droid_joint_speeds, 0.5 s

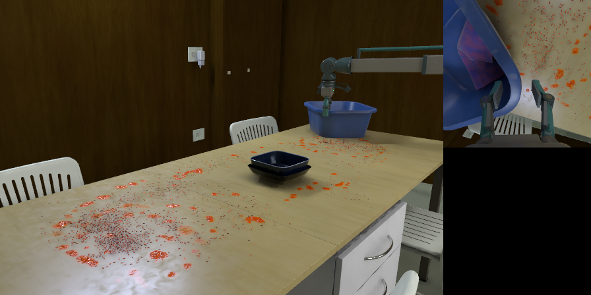R joints -14 88 270 270 -8 -88 -3, 1032 207 143, 5 -14 -99, -29 95 -14, 56. Torso joints 659. Base. Camera 175 1880 437, 66 -70 -26, -73 -69 0

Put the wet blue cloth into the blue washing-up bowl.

[0.00, 0.00, 0.001, 0.001, 0.00, 0.00, 0.00, 0.84, 0.000, 0.000, 0.000, 0.000]
